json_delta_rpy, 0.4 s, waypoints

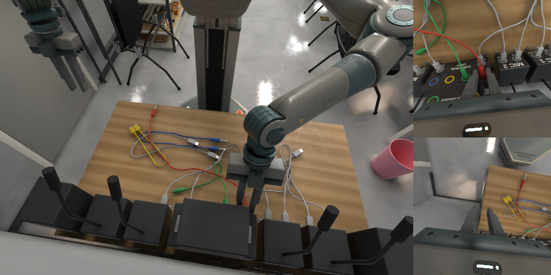R 497 -402 204, 17 0 -99, 0 100 0, 30. L 788 168 110, 42 0 -91, 1 100 0, 25. Base. Camera 933 80 693, -52 -7 -85, -13 99 0

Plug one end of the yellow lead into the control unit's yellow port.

{"right": {"position": {"x": 0.2, "y": -0.3, "z": -0.3}, "rotation": {"roll": -0.1, "pitch": 0.1, "yaw": 0.1}}, "left": {"position": {"x": -32.4, "y": -3.5, "z": 30.9}, "rotation": {"roll": 0.0, "pitch": 0.4, "yaw": 0.0}}, "base": {"forward": 0.2, "left": 0.0, "turn_left": 0.0}}
